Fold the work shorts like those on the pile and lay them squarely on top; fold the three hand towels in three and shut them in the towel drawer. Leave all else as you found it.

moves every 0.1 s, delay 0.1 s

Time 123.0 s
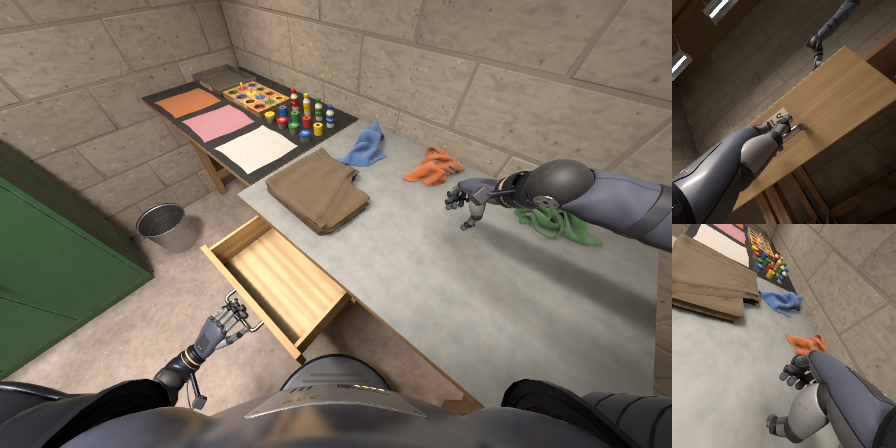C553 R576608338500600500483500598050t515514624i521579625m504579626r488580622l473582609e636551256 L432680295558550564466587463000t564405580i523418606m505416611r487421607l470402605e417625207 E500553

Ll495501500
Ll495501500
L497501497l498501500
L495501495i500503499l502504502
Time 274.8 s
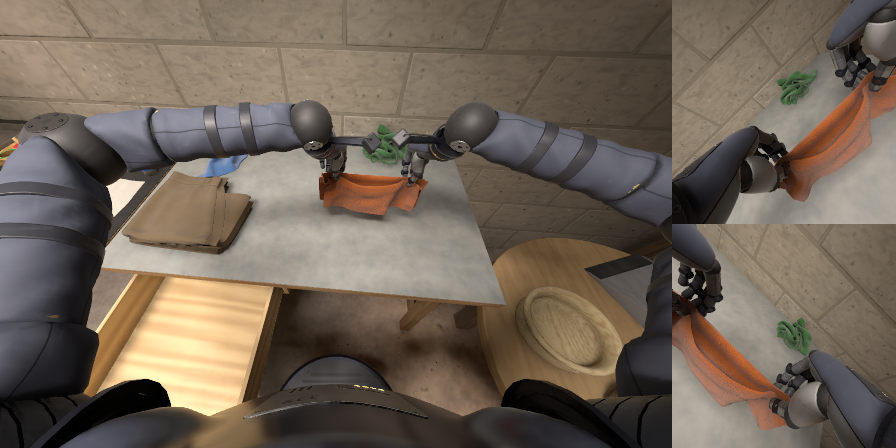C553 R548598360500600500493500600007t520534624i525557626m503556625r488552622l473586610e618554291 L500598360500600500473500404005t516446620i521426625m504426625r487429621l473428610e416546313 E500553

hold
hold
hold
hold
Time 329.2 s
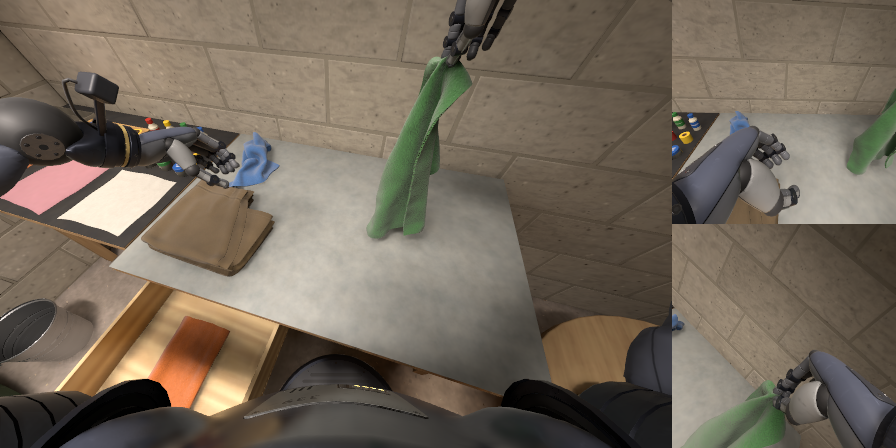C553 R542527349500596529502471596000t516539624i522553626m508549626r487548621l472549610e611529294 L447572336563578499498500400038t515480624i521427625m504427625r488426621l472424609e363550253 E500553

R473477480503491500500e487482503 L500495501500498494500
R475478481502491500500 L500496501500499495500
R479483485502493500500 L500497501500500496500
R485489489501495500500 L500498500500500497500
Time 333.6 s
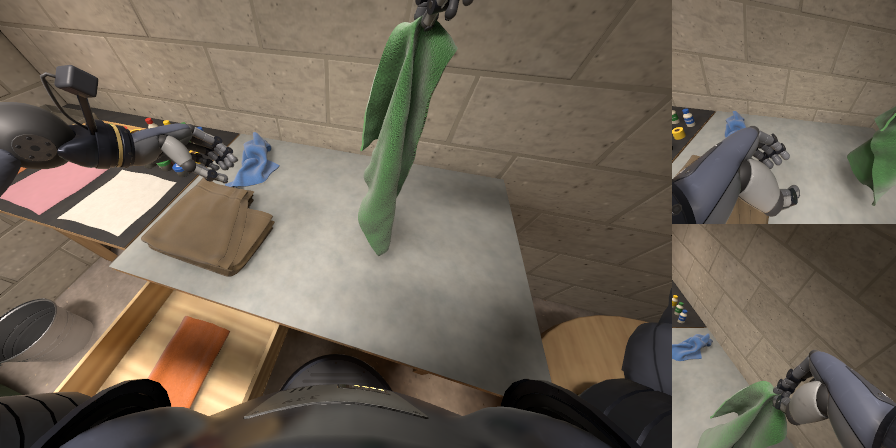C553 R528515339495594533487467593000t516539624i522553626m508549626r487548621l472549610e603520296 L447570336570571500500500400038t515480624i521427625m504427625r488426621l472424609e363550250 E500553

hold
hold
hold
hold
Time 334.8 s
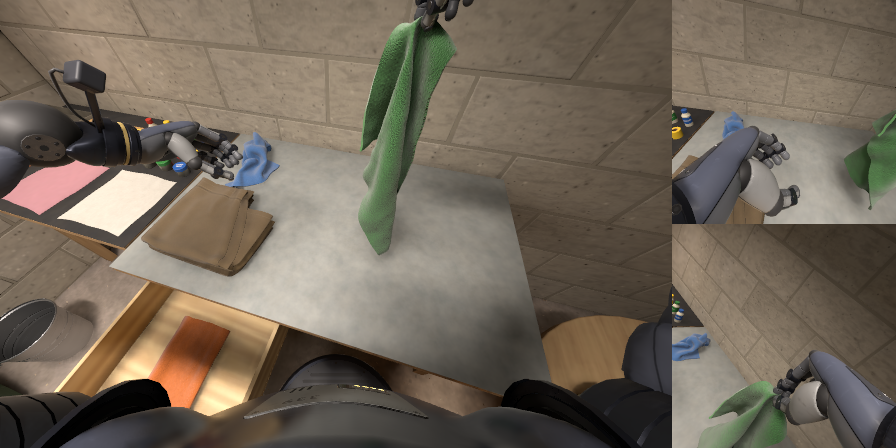C553 R528516339496594533490467594000t516539624i522553626m508549626r487548621l472549610e602520297 L451569337572570501502500400038t515480624i521427625m504427625r488426621l472424609e363550252 E500553

R500499499500508500500e495487496 L531489506500498497500e507493526
R499500499500508500500e495486495 L533489507500497496500e509491528
R499500499500508500500e495486495 L533489507500497496500
R500499500500508500500 L533489506501497496500
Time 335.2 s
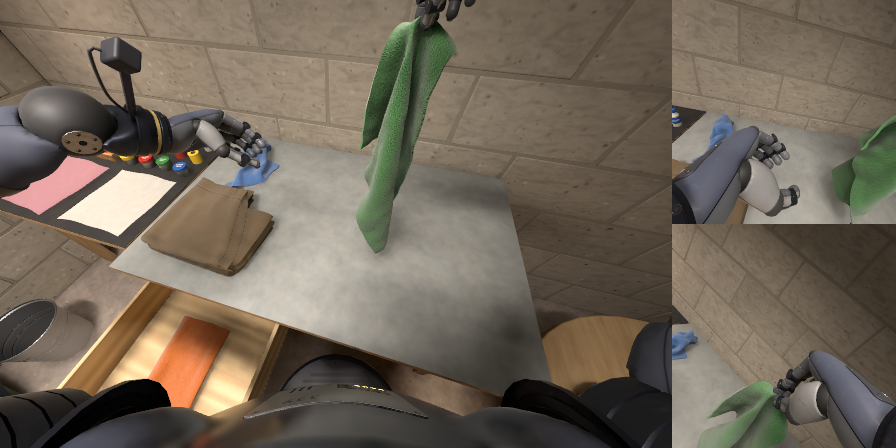C553 R528515339500594534501466594000t516539624i522553626m508549626r487548621l472549610e601515295 L465564340575566504505500400038t515480624i521427625m504427625r488426621l472424609e366548263 E500553

R500499500500509500500e493487496 L532489507501497496500
R499500500500509500500 L532490507500496496500
R499500500500509500500e493486495 L532491507500496496500
R500500500500509500500 L532492506501497496500
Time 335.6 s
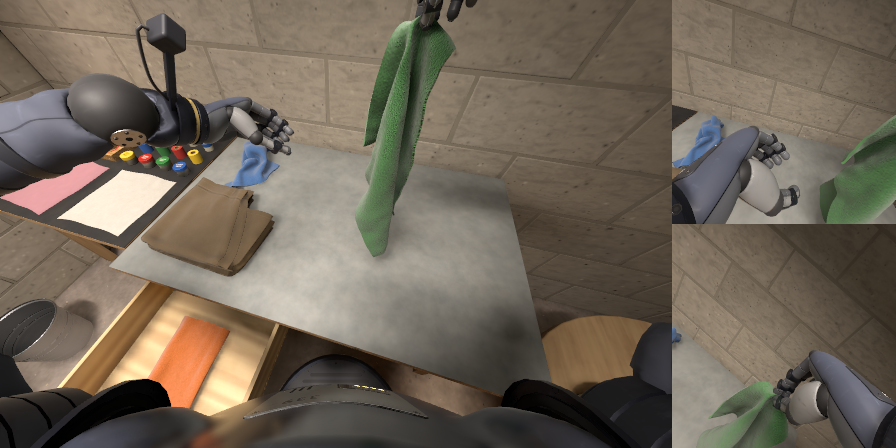C553 R528516339505594533515467593000t516539624i522552626m508549626r487548621l472549610e597508293 L480559344579561508511500401038t515480624i521427625m504427625r488426621l472424609e374544279 E500553

R500499499500509500500e492484493 L532492506501497496500
R499500500500509500500e492482490 L531492507500496496500
R499499500500510500500e490481489 L531492507500495495500
R499499500500511500500e488481490 L530493506501495495500
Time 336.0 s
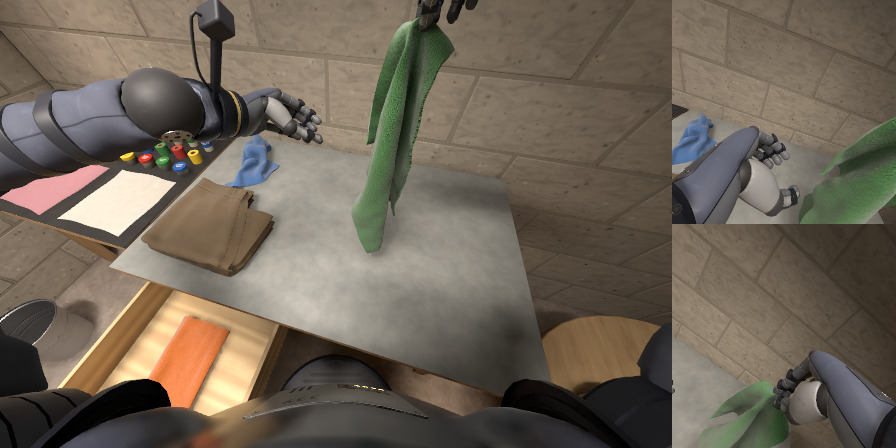C553 R528516339509594532526467591000t516539624i522552626m508549626r487548621l472549610e594503291 L492556346582557512515500401038t515480624i521427625m504427625r488426621l472424609e380543288 E500553

R500499500500511500500e488482490 L528494506501495496500
R500500500500510500500e488483490 L525494506501495496500
R500500499500508500500e490487492 L521496504501496497500
R499500499500506500500e492490494 L515497502501497498500
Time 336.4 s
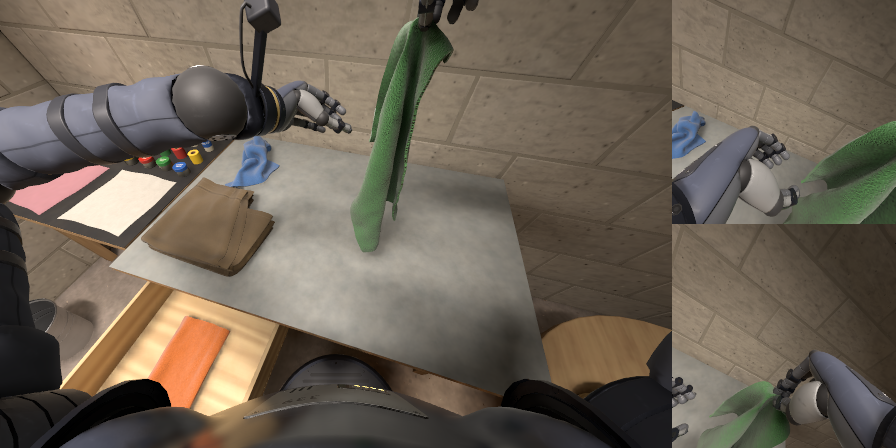C553 R528516339514594530539467586000t516539624i522552626m508549626r487548621l472549610e589496286 L504553349584551519522500402038t515480624i521427625m504427625r488426621l472424609e391543298 E500553

L508499501
hold
hold
hold
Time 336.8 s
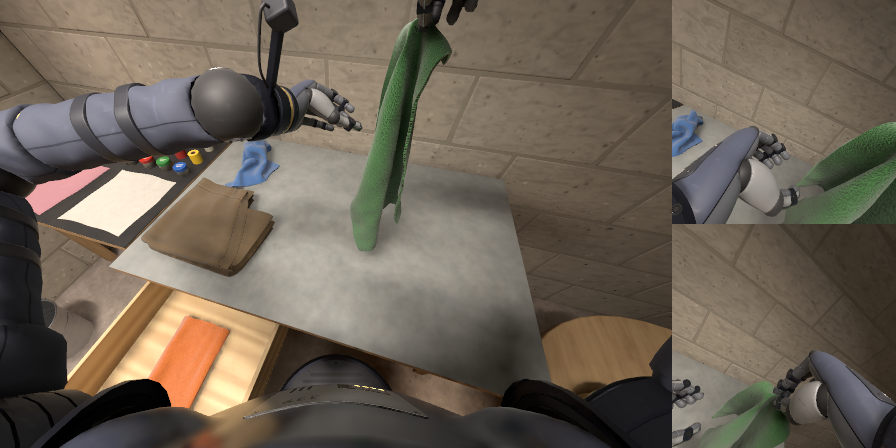C553 R528516339515594530542467584000t516539624i522552626m508549626r487548621l472549610e587493285 L507553350584550521524500403038t515480624i521427625m504427625r488426621l472424609e395543302 E500553

hold
hold
hold
R500499500500501500500
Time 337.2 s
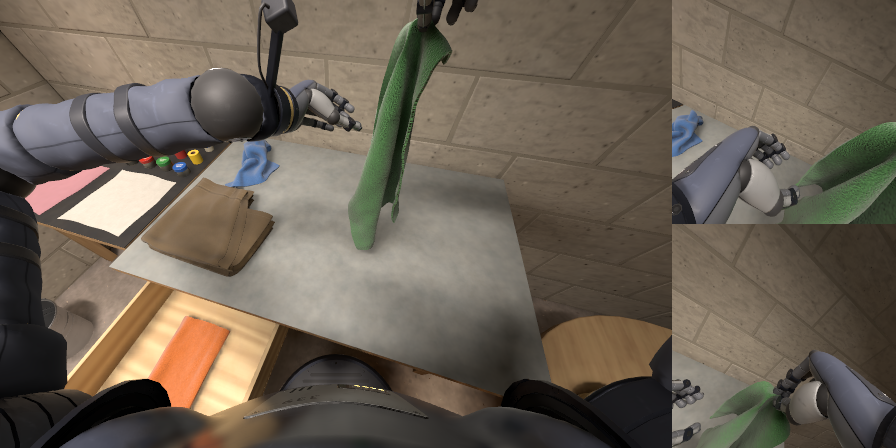C553 R528516339515594530542467584000t516539624i522552626m508549626r487548621l472549610e587493285 L507553350584550521524500403038t515480624i521427625m504427625r488426621l472424609e395543302 E500553

hold
hold
hold
L500499500
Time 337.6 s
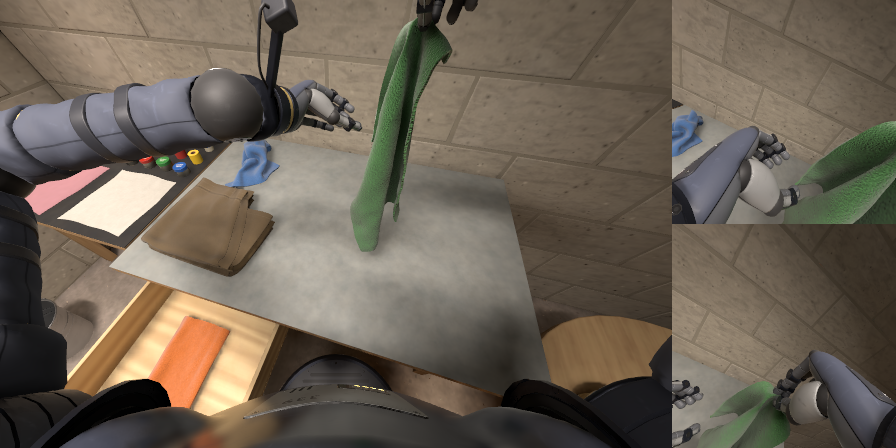C553 R528516339515594530543467584000t516539624i522552626m508549626r487548621l472549610e587493285 L507553350584550521524500403038t515480624i521427625m504427625r488426621l472424609e395543302 E500553

hold
hold
hold
hold
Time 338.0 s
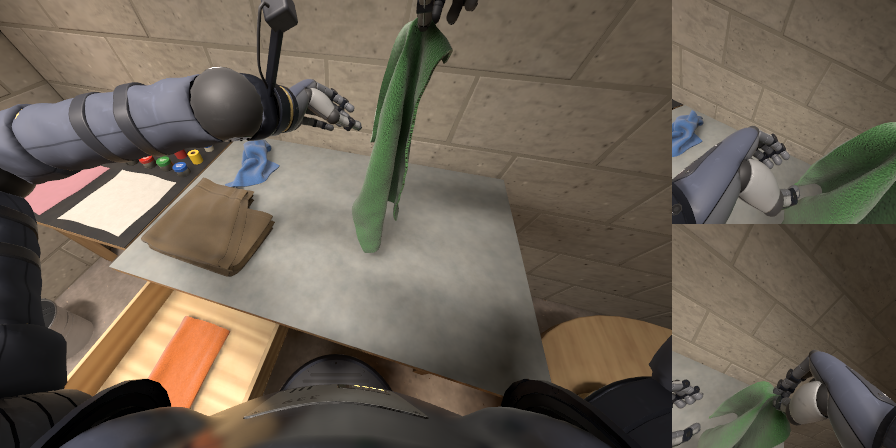C553 R528515339515594530543467584000t516539624i522552626m508549626r487548621l472549610e587493285 L507552350584550521524500403038t515480624i521427625m504427625r488426621l472424609e395543302 E500553

hold
hold
hold
hold
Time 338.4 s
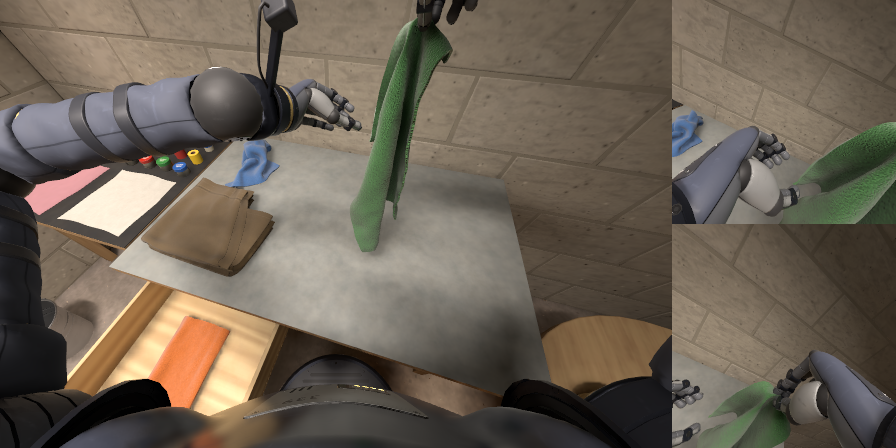C553 R528515339515594530543467584000t516539624i522552626m508549626r487548621l472549610e587493285 L507552350584550521524500403038t515480624i521427625m504427625r488426621l472424609e395543302 E500553

hold
hold
hold
hold
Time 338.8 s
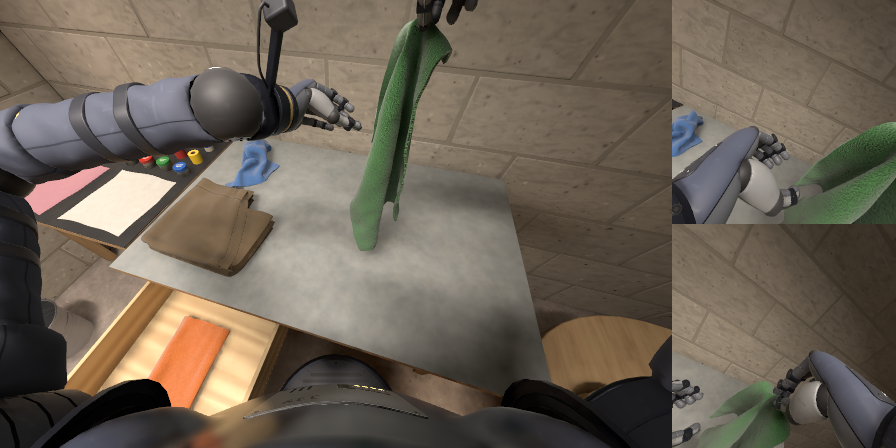C553 R528515339515594530543467584000t516539624i522552626m508549626r487548621l472549610e587493285 L507552350584550521524500403038t515480624i521427625m504427625r488426621l472424609e395543302 E500553

hold
hold
hold
hold
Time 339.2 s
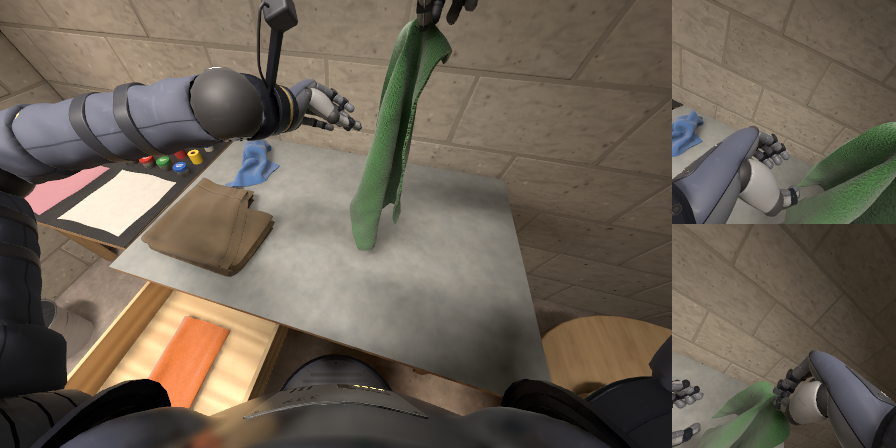C553 R528516339515594530543467584000t516539624i522552626m508549626r487548621l472549610e587493285 L507552350584550521524500403038t515480624i521427625m504427625r488426621l472424609e395543302 E500553

hold
hold
hold
hold
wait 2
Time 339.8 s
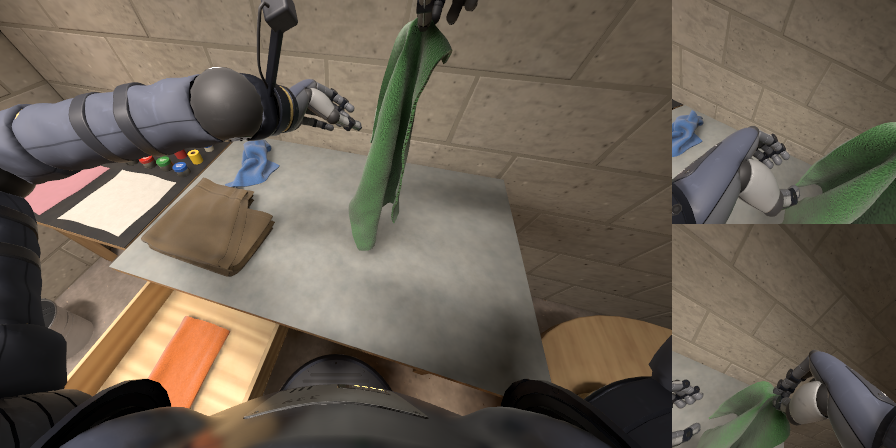C553 R528516339515594530543467584000t516539624i522552626m508549626r487548621l472549610e587493285 L507552350584550521524500403038t515480624i521427625m504427625r488426621l472424609e395543302 E500553

hold
hold
hold
hold
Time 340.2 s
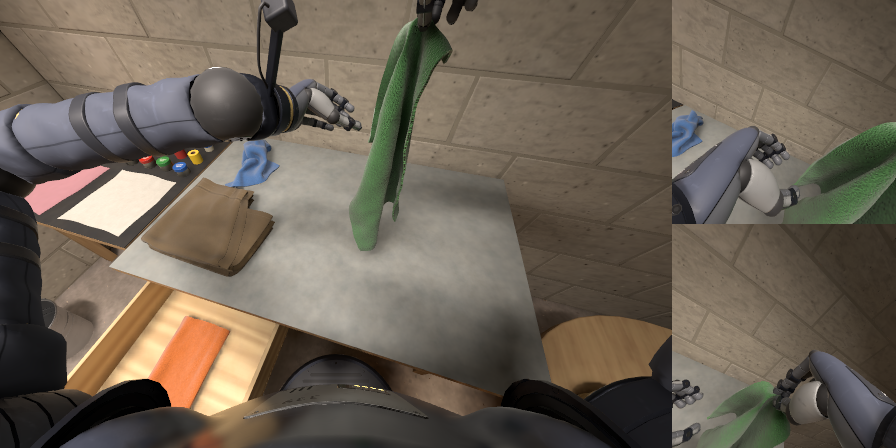C553 R528515339515594530543467584000t516539624i522552626m508549626r487548621l472549610e587493285 L507552350584550521524500403038t515480624i521427625m504427625r488426621l472424609e395543302 E500553

hold
hold
hold
hold
